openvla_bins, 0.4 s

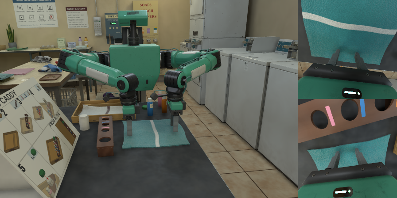R -83 133 981, 2 95 31, -9 -31 95, 50. L 110 118 993, 1 95 31, -8 -30 95, 50. Base. Camera 443, -2 -95 -30

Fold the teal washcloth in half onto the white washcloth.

129 133 131 128 128 128 117 129 135 130 128 128 128 117 128 128 128
